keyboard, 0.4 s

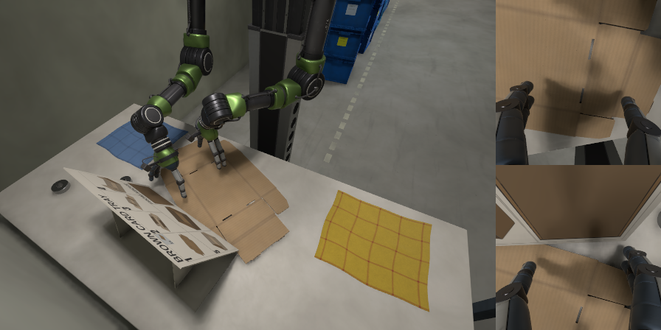R -290 643 471, -16 96 -22, -84 -2 53, 126, tips 0 -73 146, 12 73 147, -12 72 147. L -154 623 599, -5 99 -9, -65 3 76, 126, tips 0 74 146, 12 -73 147, -12 -74 147. Base. Camera 693, -1 76 66, 100 2 0

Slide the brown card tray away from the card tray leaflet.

R> a1 f6 s7 k1 q3 j1 L> a29 f25 w34 i3 e2 l2 x1
